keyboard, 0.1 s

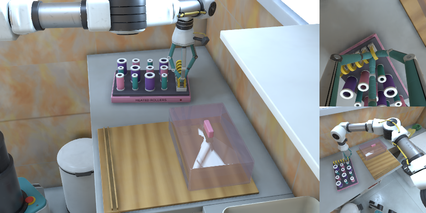R 85 761 1265, -1 100 1, -86 0 -52, 5, tips 0 -7 199, 12 7 200, -6 2 199. Base. Camera 1678, 0 58 82, 100 0 0

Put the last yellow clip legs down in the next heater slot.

> x5
